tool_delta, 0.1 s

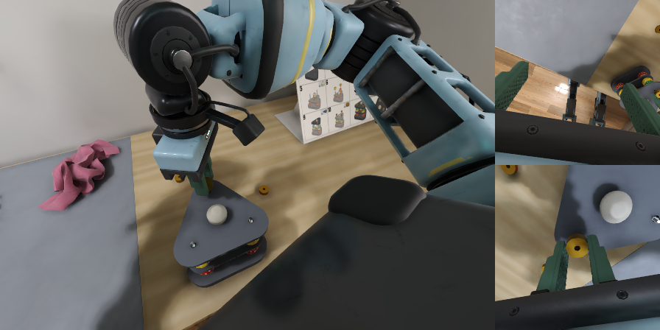R -75 265 199, 1 100 0, -11 0 -99, 24. L -375 44 101, 0 100 0, 79 0 62, 110. Base. Head -38 48. Camera 431, 0 75 67, 100 0 0

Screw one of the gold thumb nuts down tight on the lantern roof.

R501500504500500500476 L500500500 B500500500
